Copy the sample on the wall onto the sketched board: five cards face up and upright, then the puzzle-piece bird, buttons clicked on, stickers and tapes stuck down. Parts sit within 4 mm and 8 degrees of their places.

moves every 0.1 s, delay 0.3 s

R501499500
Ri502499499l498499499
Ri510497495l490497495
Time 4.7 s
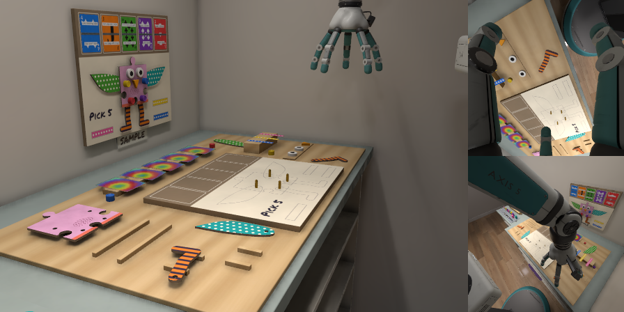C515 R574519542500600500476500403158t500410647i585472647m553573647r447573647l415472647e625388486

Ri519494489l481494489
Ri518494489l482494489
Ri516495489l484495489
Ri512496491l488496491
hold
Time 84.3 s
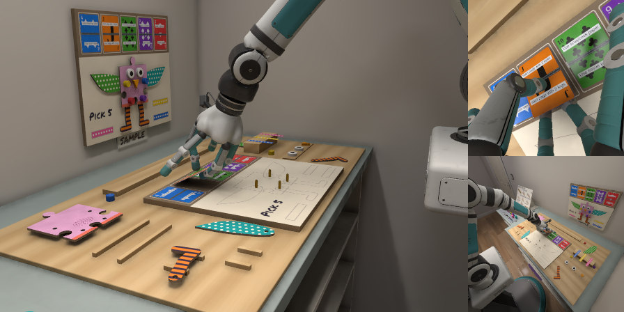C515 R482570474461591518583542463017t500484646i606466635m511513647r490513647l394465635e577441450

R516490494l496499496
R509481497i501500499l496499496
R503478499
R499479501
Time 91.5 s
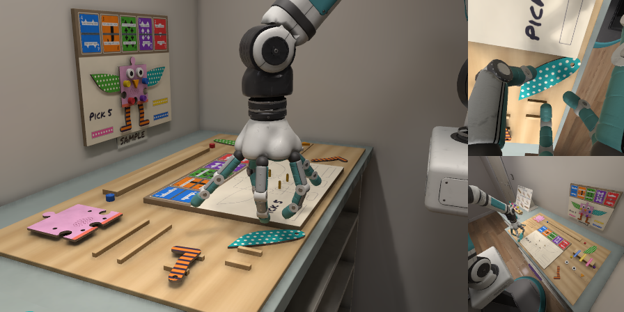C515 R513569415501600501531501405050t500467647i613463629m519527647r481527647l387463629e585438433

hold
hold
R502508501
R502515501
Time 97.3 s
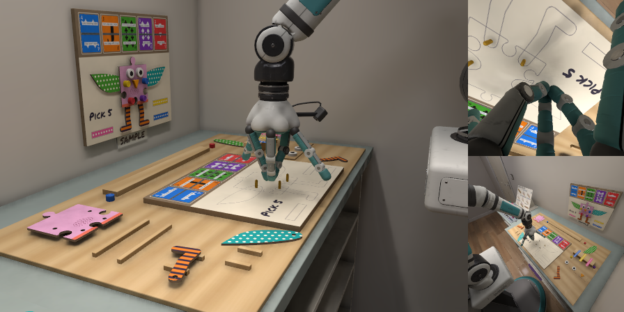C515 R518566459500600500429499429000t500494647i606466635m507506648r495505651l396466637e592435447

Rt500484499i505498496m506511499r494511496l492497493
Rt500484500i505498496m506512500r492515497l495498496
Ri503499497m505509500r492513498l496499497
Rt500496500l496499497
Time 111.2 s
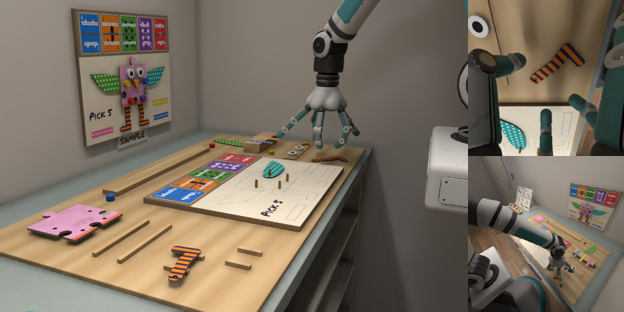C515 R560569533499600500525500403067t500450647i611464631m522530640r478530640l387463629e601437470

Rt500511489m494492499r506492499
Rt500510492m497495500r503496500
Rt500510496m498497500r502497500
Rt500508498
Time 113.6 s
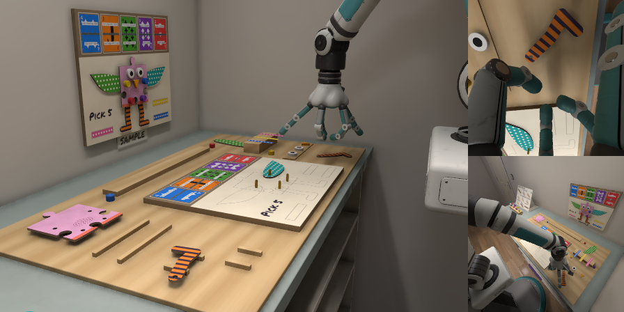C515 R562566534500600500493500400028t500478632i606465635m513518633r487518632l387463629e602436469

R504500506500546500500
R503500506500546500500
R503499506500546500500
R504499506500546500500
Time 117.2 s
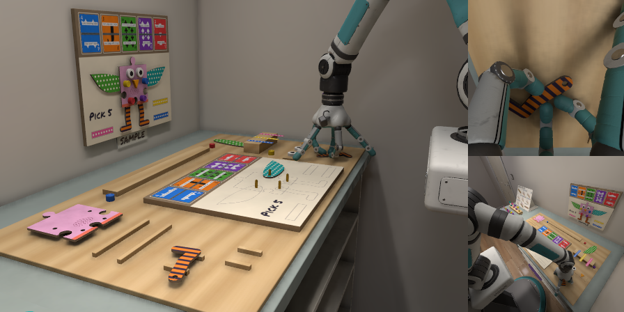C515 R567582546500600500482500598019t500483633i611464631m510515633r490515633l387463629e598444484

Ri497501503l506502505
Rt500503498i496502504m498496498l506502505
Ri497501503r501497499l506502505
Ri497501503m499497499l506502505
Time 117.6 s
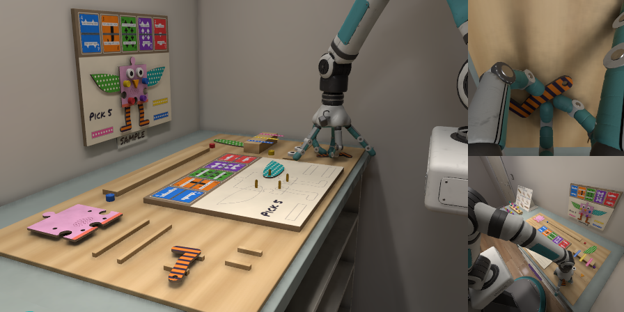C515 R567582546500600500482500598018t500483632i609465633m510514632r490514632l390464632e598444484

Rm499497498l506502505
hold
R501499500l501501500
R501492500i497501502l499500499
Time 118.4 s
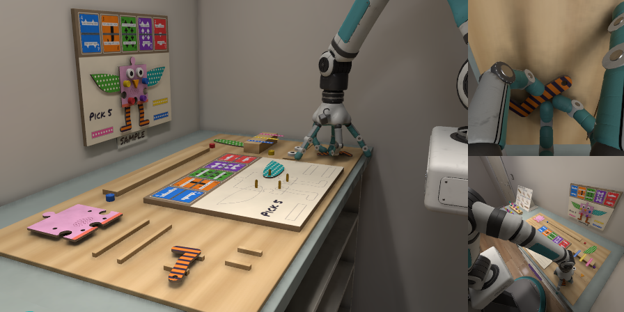C515 R567578546500600500482500598018t500483633i604466637m509514633r491514633l398467638e599442482

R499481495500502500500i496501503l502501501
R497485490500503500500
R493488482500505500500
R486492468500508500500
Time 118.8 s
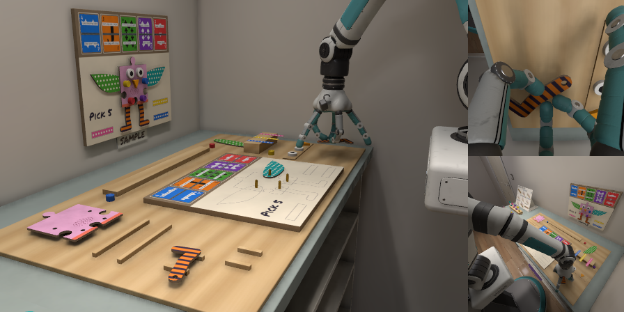C515 R567569545500600500483500599018t500483633i600468639m509514632r491514632l401468640e601439477

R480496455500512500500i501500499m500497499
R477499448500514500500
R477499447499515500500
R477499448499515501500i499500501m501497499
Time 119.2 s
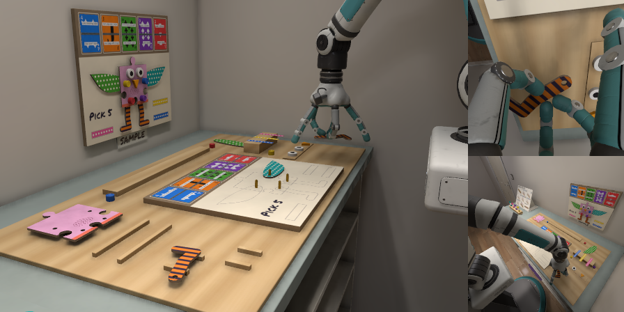C515 R560566531500600500496500600018t500483633i598468641m509514632r491514632l403469641e602436467

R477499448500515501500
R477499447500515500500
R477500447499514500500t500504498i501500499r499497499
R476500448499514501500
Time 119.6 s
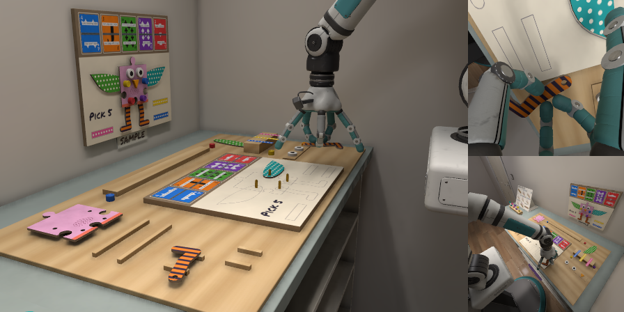C515 R550566508500600501519499598018t500483633i599468640m509514633r491514632l403469641e603433457

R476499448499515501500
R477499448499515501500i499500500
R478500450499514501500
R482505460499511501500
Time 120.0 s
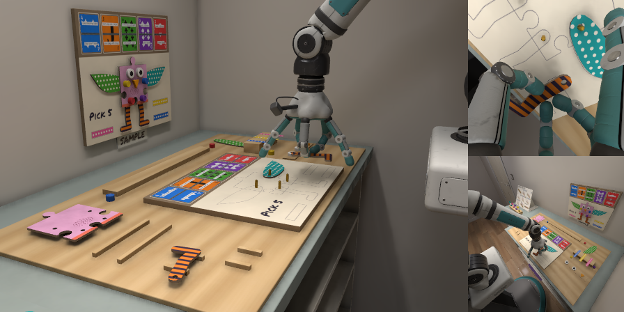C515 R539566484500600501540499592018t500483633i599468640m510514633r490514632l403469641e604432450

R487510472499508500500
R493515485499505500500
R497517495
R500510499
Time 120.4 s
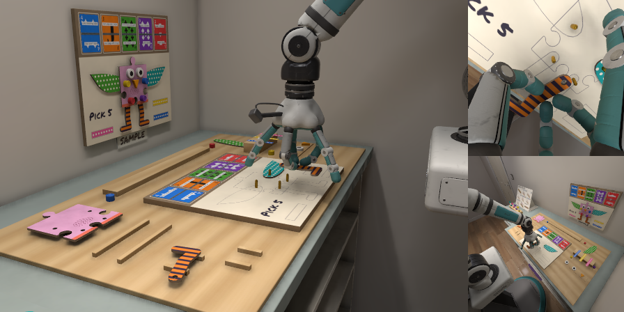C515 R531568466500600501556499583018t500483633i598468640m510514633r490514632l403469641e600433448

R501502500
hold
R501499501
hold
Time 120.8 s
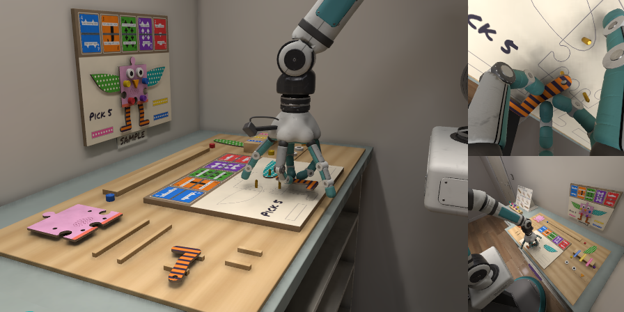C515 R530573465500600500557500582018t500483633i598468640m510514633r490514632l403469641e595434448

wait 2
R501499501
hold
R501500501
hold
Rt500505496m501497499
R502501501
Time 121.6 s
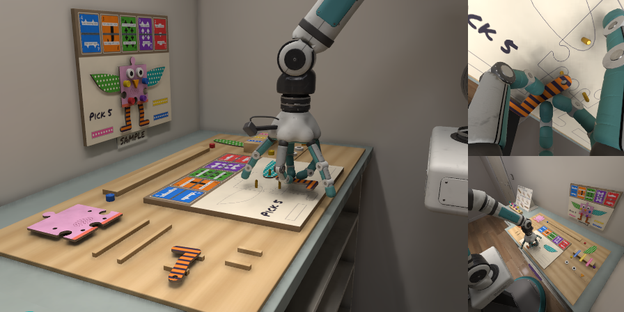C515 R530573465500600500557500582018t500483633i598468640m510514633r490514632l403469641e595434448

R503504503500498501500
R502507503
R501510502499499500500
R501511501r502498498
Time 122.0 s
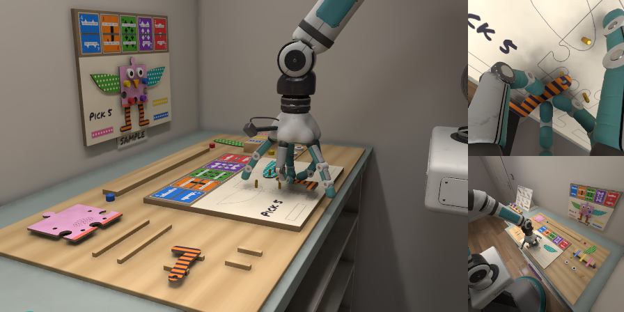C515 R530574465500600500556500583018t500483633i598468640m510514633r490514633l403469641e595434449

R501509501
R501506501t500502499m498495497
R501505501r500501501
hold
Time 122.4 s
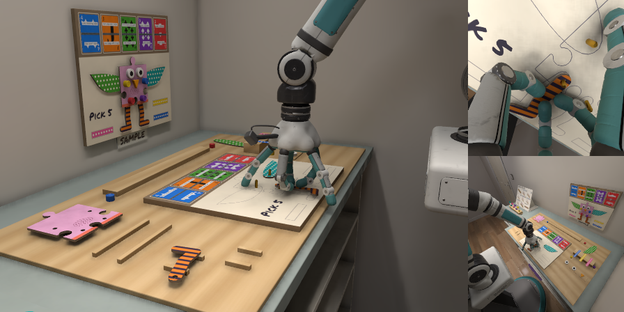C515 R530578466499600500555501584016t500485631i599468639m511514634r491511631l403469641e591435450

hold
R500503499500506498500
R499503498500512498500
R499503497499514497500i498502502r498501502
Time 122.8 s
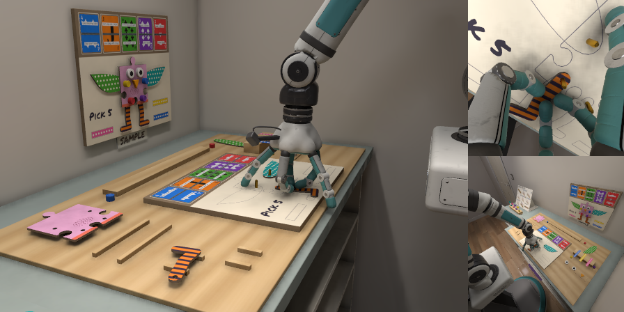C515 R530578466498600500555501584016t500484632i599467639m511514634r492511630l403469641e591435450

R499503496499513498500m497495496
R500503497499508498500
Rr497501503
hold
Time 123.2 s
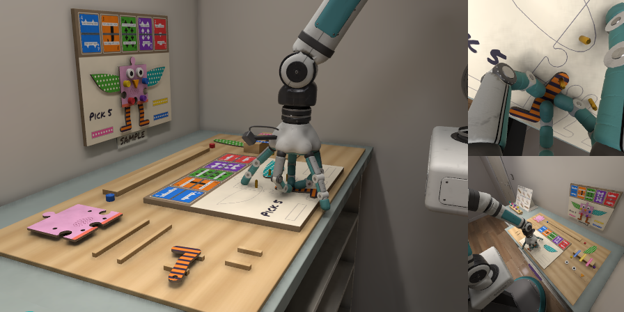C515 R529578465498600501569501572016t500485631i601465638m511515634r492512630l403469641e591435449

R501503499499501499500
hold
Rm496494496
R501503499499501498500
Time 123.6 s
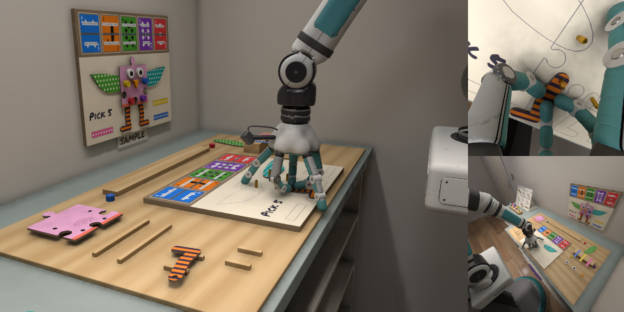C515 R529578465498600501571501571016t500486631i601465638m511515634r492512630l403469641e591435449

R501503498499505498500
R500503497499509499500
R500503497499510499500
R500503497499508498500
R500503498499505498500
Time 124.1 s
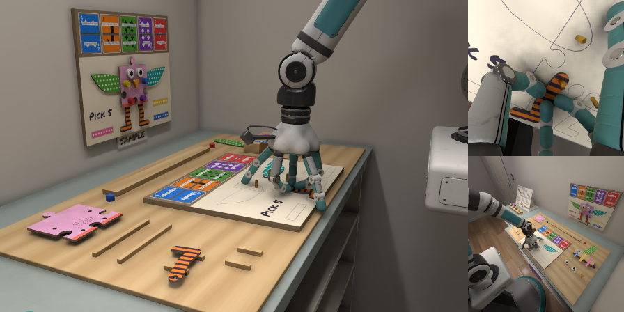C515 R529578465498600501574501567016t500486631i601465638m511515634r492512630l403469641e591435449

hold
R501503499m496495495
hold
Rt501500500i497503502m497496497r498501502
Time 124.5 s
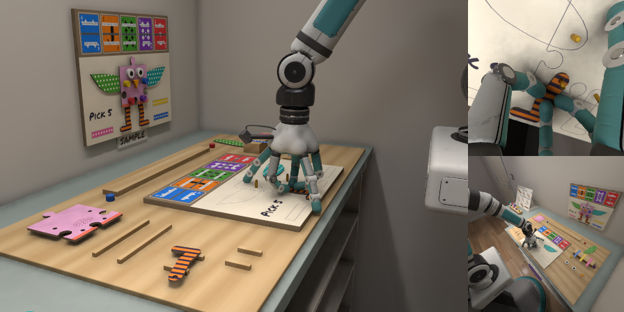C515 R529578464499600501579501561016t500486631i601464638m511516634r492511630l401470640e590435449

R501502499i499501501m499498499r499500501l501500500
R501501499i500500501m500500501r499500500l500501500
R501500499t500499500m500501500r499501500l499500500
R501499500t500498500i499500501m501501500r499502500l500499500
R501498501t500498500i497501501m501501500r499502500
R501497501t500497500i496501502m502502500r498503500
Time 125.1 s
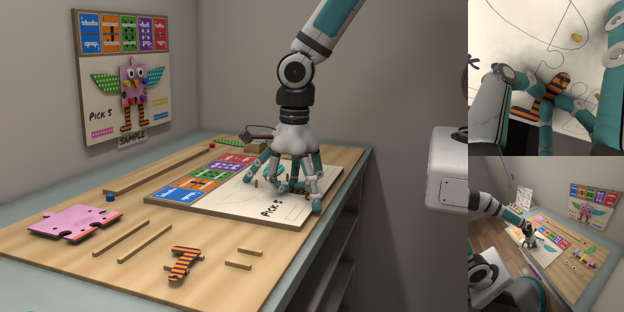C515 R529578464499600501580500560016t500486631i603464637m512516634r492511630l400471640e590435449

Ri499501500m501501500
hold
hold
hold
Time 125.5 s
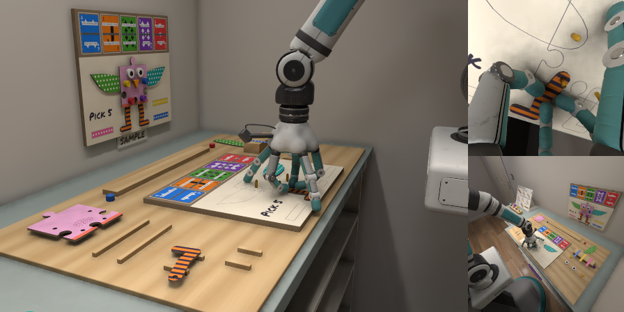C515 R529578464500600500580500560022t500482631i601465638m513518634r490514630l401470640e591435449

R501487500i499500501
R501476500
R502474501t500499500i505499497m500500499r500501501l494497496
R502478501t500498501i508499494m499499499r499501502l491496493
R501487501i509499493l490495492
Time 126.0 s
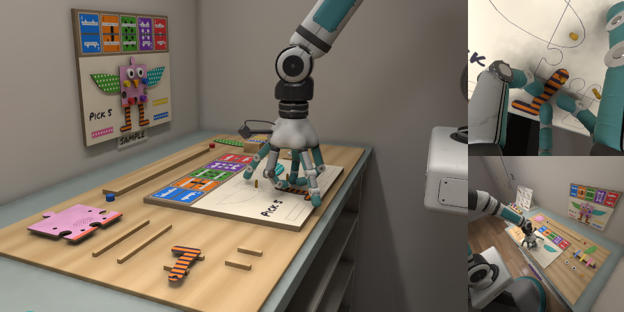C515 R529572464500600500580500560023t500482631i601465638m513518634r489515630l401470640e595434448

Ri507499494r499501501l492496493
Ri505500496
Rl497498497
Rt500499501i502500499r499501501
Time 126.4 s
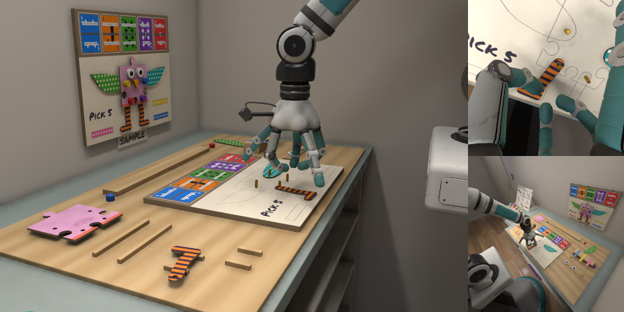C515 R529567464500600500580500560024t500480632i609463632m512517633r489516632l391465632e600433447

Rt500491507m505507506r495507507
Rt500470516m517524515r482524516
R501499500t500449516m531542516r469542516
Rt500444507m531543508r468544508
Rt500459498m525534498r475535498
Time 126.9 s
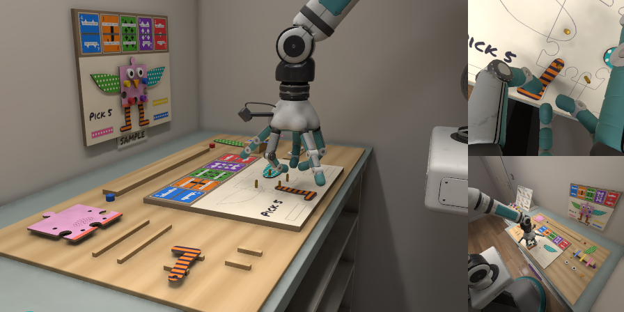C515 R529567464500600500580500560034t500475637i613463629m515520637r485520637l388463629e600433447

hold
hold
Rr498503499
Rm501502500
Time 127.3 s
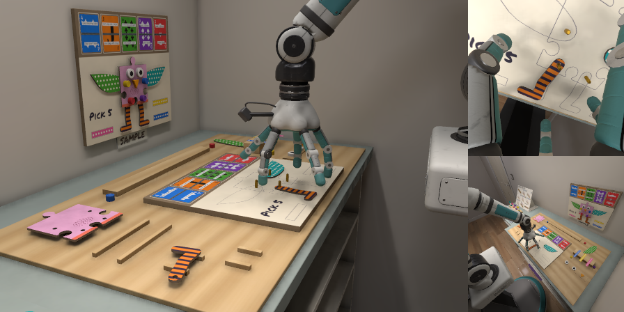C515 R529567464500600500580500560153t500414648i613463629m549567648r451568648l388463629e600433447

Rt500502500m499499500r501499500
R499499496500496500500t500510500m497496500r503496500
R495498490500491500500t500513500m495493500r505494500
R487498478500482500500t500511500m494492500r506492500
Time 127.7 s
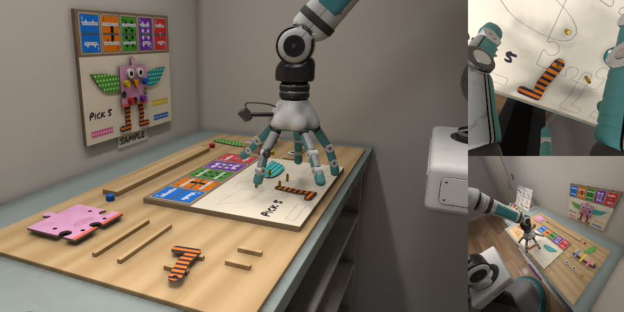C515 R529567464500600500580500560158t500410646i613463629m553573646r447573646l388463629e600433447

R479498466500472501500t500507500m494492500r506492500
R475499459500465500500t500505500m494491500r506491500
R474499456499462500500t500504500m494491500r506491500
R473499455499462500500t500505500m493491500r506491500
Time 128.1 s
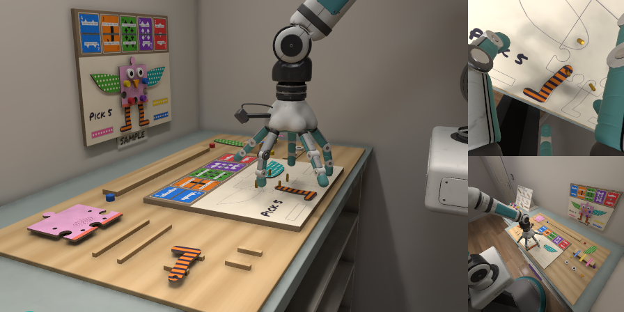C515 R524566456500600500566500575141t500424647i613463629m547564647r453565647l388463629e596433445

R473499455499462500500t500506500m493491500r507491500
R473499454499462500500t500507500m493491500r507491500
R473499454499462501500t500507500m493491500r507491500
R473499455499462501500t500508500m493491500r507491500
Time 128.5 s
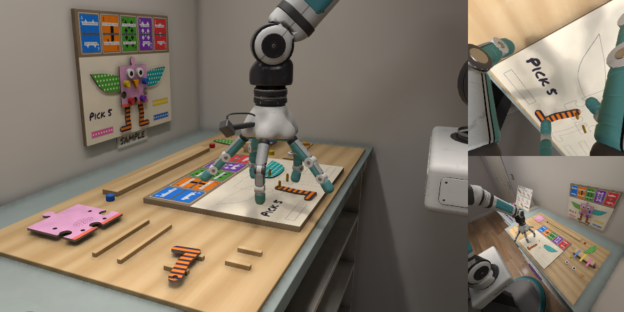C515 R512566436501600501513499599119t500430647i613463629m539553647r461554647l388463629e587436440

R473498455499461500500t500508500m493490500r507491500
R473498455499461500500t500508500m493490500r507490500
R473499455498462500500t500508500m493490500r507490500
R474499455499462500500t500509500m493490500r507490500
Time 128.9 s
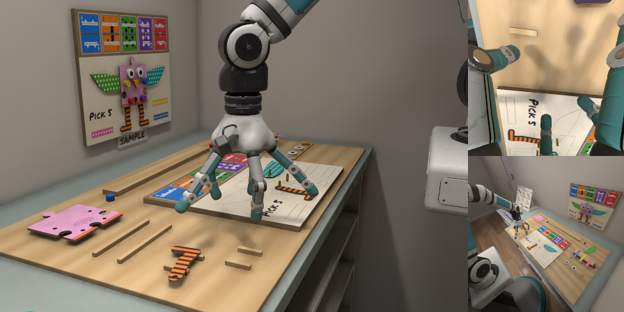C515 R499566416500600501455500590095t500439647i613463629m531543647r469543647l388463629e577442432

R474499455499462501500t500510500m493490500r507490500
R476501459499466501500t500511500m493490500r507490500
R481503466499472500500t500511500m493491500r507490500
R488507479499481500500t500511500m494491500r507490500
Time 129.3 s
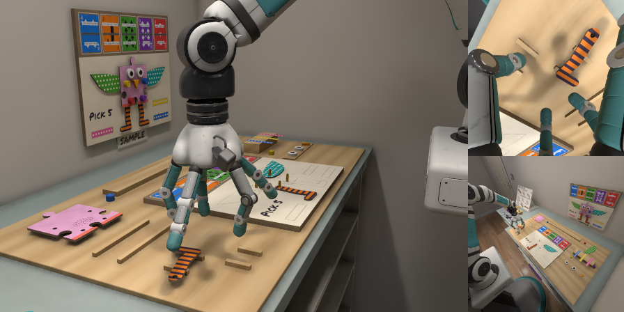C515 R487566395501600500413501549069t500450647i613463629m522531647r477532647l388463629e567450423

R495511491499491501500t500511500m496495500r504495500
R499509498t500511499m497496499r503496499
Rt500511499
Rt500501499m498498499r502497499
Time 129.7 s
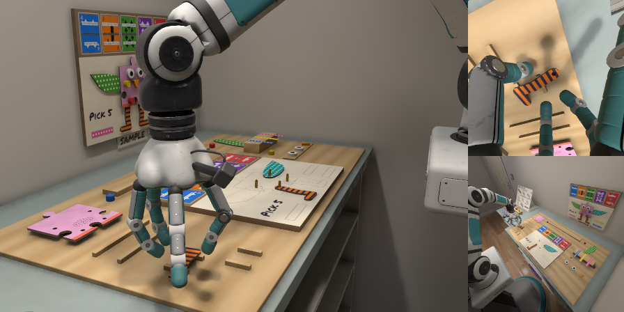C515 R479569382501600500401501514042t500464647i613463629m515520647r485520647l388463629e561457418

Rt500502498i498501502m497496498r503496498l503501503
Rt500501500i500500499m500500501r499500500l499500500
Ri500500499m501501501r499501501
hold
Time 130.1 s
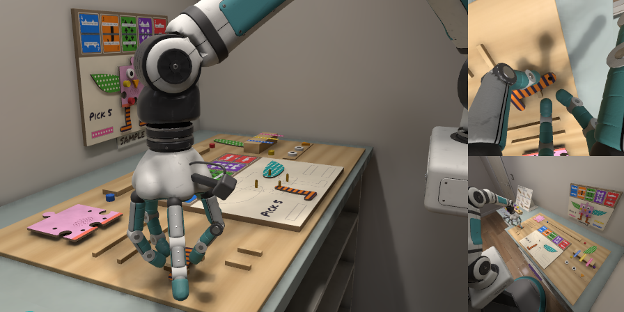C515 R479571382501600499401501513031t500473646i613463629m513518646r488517646l388463629e560457417

R501501501t500503501
R501508501t500501500i501500500m499499499r501499499
R501515501501499501500t500503499i499500502m498497498r503497498l503501503
R501514500t500502500i500500501m501500500r500501500l500501500
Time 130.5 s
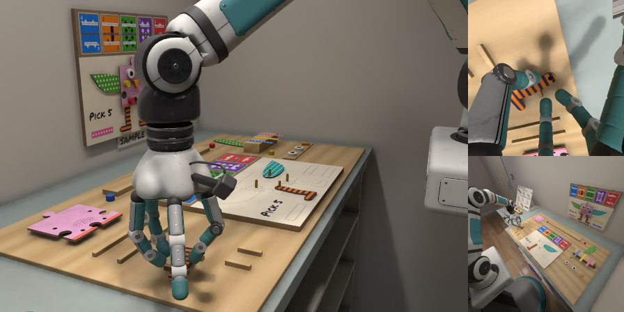C515 R479571382501600499401501513030t500475646i612464629m513518647r487518647l387463629e560457417

R501510500500500500500m501501501r499501501l500500499
R501504500m501502501
Rl496498496
Rl496499496
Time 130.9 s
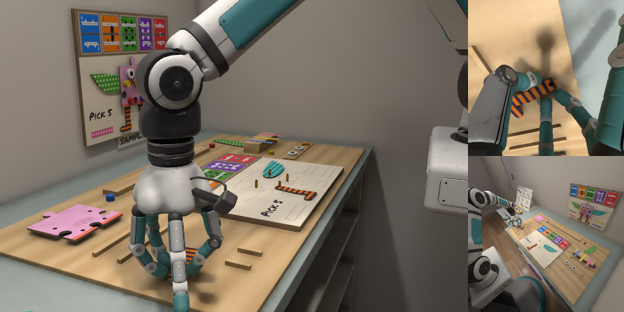C515 R479577382500600500401500513026t500478646i613464630m512516646r488517646l389464631e558460416

hold
R501499501l499500499
Rm500499500r501499500
Rt500503500m498497500r503496500
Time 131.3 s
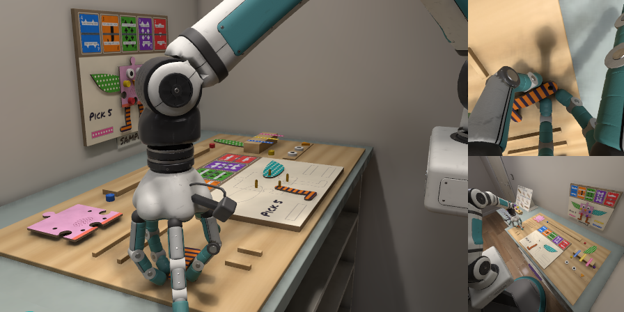C515 R479577382500600500401500513028t500478646i612464630m513518647r487518647l388464630e558460416

Rt500505500m497496500r504495500
Rm497496500r504495499
Rt500505500m497495500r504495499
Rt500501499m499499499r501498499
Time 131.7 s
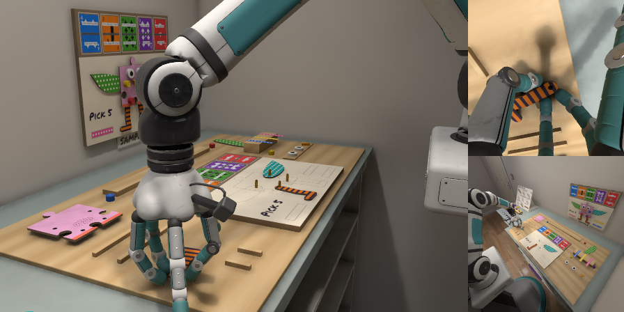C515 R479577382500600500401500513022t500481646i612464630m512516647r489515647l387464629e558460416

Rt500504498i500500499m498497498r502496498l503501502
Rt500505497i497501503m498496497r502496497l506502505
Ri496501504l506502505
Rt500506497i496501503r502496498l505501504
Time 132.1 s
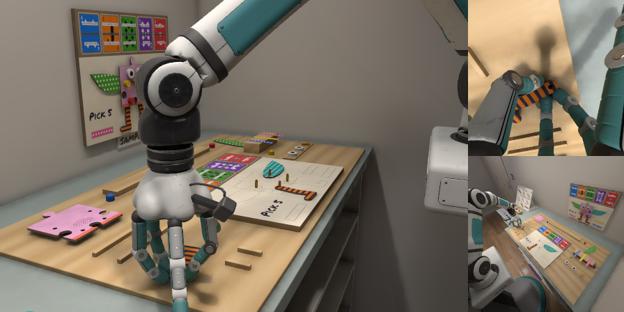C515 R479577382500600500401500513019t500482647i611464631m510514647r491513647l388464630e558460416

Rl506502504
Ri499500501l506502504
hold
hold
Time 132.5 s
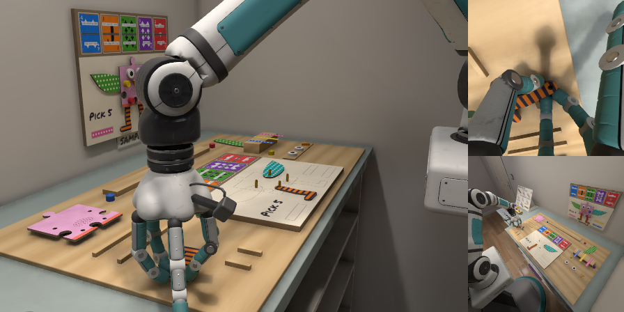C515 R479577382500600500401500513018t500482647i603466637m510514646r491513647l395466635e558460416

R501494500i501500499l503501502
R501486500
R502480501
R503479503500501500500r501496498l502500502
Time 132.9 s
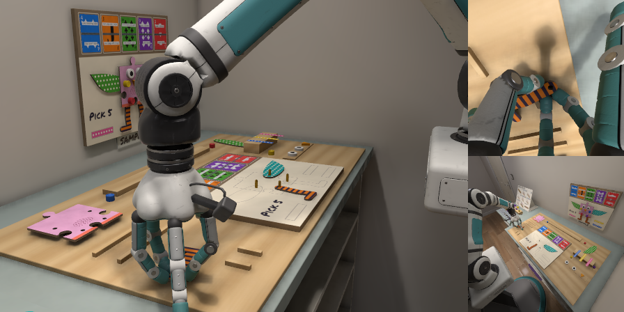C515 R479577382500600500401500513018t500482647i604466637m510514646r491513647l399467638e558460417

R504482506500503500500
R506485510500505500500
R512490521500510500500
R519494535500517500500
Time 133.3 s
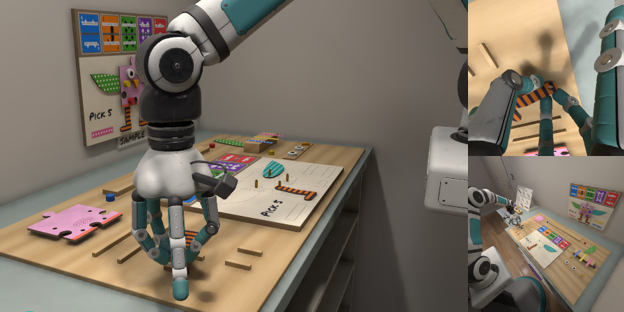C515 R479569383500600500401500515018t500482647i601467639m510514646r491513647l401468640e562456418

R525497545500522500500
R527498549500524500500
R527499549500524500500
R527499549501524500500
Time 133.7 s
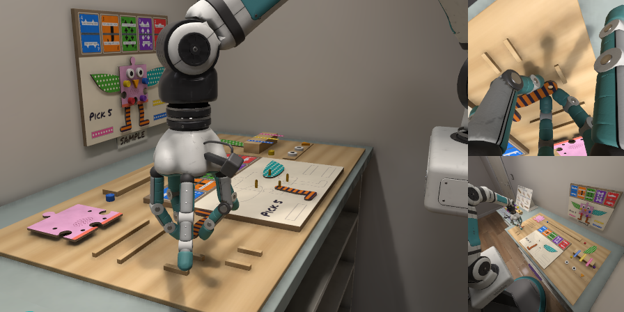C515 R487566397500600500407500538018t500482647i601467639m510514646r491513647l402468641e568448425

R528499550501524500500
R528499550500524499500
R527499549500524499500
R527499549501524500500
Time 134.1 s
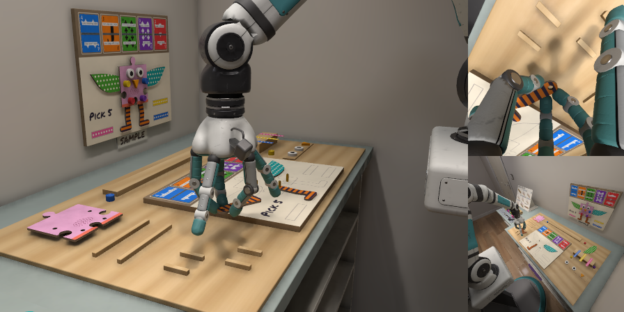C515 R498566419499600500428500569018t500482647i601467639m510514646r491513647l402468641e578441435

R527499549501524500500
R527499549501524500500
R527499549501524499500
R527499549500524499500
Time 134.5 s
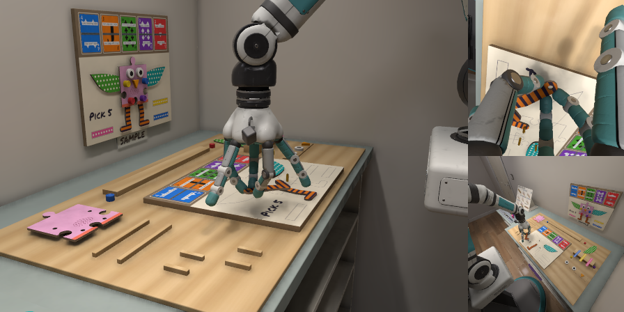C515 R510566441500600499458500591018t500482647i601467639m510514646r491513647l402468641e587436442

R527500549500525500500
R527500550501525500500m500496499
R525500546501522500500
R521502539501518500500
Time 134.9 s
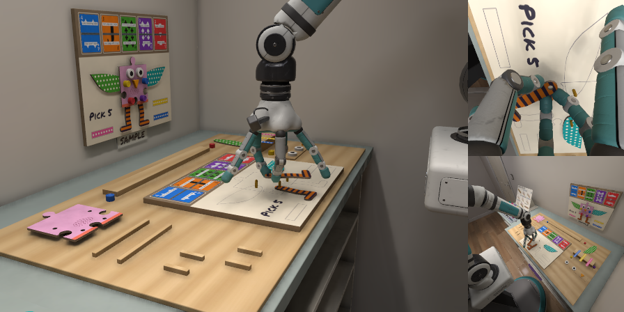C515 R522566463500600499495501600018t500482647i601467639m510514646r491513647l402468641e595434448

R515507526501513499500
R507512513501506499500
R502511504501502500500
R501505501
